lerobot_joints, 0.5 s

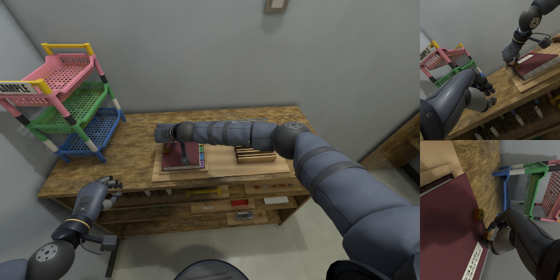R joints 71 8 -96 69 38 -26 -13, 658 106 58, 69 -3 -72, 4 100 0, 9, tips 14 30 124, 17 62 125, 7 44 64, -10 41 57, -22 41 52. L joints -7 78 -45 140 -42 -52 107, 406 247 102, 55 -14 -82, -83 4 -56, 8, tips 15 -35 124, 21 -58 126, 4 -58 125, -12 -59 122, -28 -61 109. Torso joints 706. Base. Head -8 48. Camera 128 -11 615, 66 -9 -75, -13 -99 0
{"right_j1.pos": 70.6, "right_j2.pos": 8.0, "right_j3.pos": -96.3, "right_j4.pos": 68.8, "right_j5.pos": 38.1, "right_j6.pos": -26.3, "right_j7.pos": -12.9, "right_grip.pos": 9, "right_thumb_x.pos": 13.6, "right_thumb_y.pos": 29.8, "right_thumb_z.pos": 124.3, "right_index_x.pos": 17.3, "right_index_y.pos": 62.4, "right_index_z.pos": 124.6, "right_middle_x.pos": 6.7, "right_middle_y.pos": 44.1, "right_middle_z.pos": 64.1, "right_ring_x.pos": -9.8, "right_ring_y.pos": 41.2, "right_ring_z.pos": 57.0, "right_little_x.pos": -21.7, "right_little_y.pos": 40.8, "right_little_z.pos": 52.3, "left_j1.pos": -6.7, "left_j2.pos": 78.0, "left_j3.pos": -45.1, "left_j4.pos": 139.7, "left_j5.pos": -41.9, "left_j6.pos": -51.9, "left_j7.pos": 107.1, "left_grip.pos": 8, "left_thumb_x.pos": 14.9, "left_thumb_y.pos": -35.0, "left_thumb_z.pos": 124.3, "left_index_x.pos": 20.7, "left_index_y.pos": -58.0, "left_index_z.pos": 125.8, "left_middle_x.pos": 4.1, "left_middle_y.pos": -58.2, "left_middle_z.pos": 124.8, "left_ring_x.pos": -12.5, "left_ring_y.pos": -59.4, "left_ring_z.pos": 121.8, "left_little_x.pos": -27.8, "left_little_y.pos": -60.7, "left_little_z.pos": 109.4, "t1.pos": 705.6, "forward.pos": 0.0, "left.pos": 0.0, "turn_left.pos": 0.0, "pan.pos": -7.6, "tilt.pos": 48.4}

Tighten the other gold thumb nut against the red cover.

{"right_j1.pos": 63.3, "right_j2.pos": -0.5, "right_j3.pos": -86.1, "right_j4.pos": 65.8, "right_j5.pos": 13.9, "right_j6.pos": -51.7, "right_j7.pos": 10.5, "right_grip.pos": 0, "right_thumb_x.pos": 19.6, "right_thumb_y.pos": 59.7, "right_thumb_z.pos": 111.3, "right_index_x.pos": 20.5, "right_index_y.pos": 35.1, "right_index_z.pos": 112.6, "right_middle_x.pos": 6.7, "right_middle_y.pos": 45.2, "right_middle_z.pos": 63.1, "right_ring_x.pos": -9.8, "right_ring_y.pos": 41.4, "right_ring_z.pos": 56.4, "right_little_x.pos": -21.4, "right_little_y.pos": 41.0, "right_little_z.pos": 52.1, "left_j1.pos": -6.6, "left_j2.pos": 78.3, "left_j3.pos": -45.0, "left_j4.pos": 140.0, "left_j5.pos": -41.5, "left_j6.pos": -51.9, "left_j7.pos": 107.0, "left_grip.pos": 8, "left_thumb_x.pos": 14.8, "left_thumb_y.pos": -35.4, "left_thumb_z.pos": 124.2, "left_index_x.pos": 21.0, "left_index_y.pos": -57.1, "left_index_z.pos": 125.0, "left_middle_x.pos": 4.1, "left_middle_y.pos": -58.1, "left_middle_z.pos": 125.2, "left_ring_x.pos": -12.5, "left_ring_y.pos": -60.0, "left_ring_z.pos": 121.7, "left_little_x.pos": -27.7, "left_little_y.pos": -60.7, "left_little_z.pos": 109.4, "t1.pos": 703.6, "forward.pos": 0.0, "left.pos": 0.0, "turn_left.pos": 0.0, "pan.pos": -7.6, "tilt.pos": 48.3}
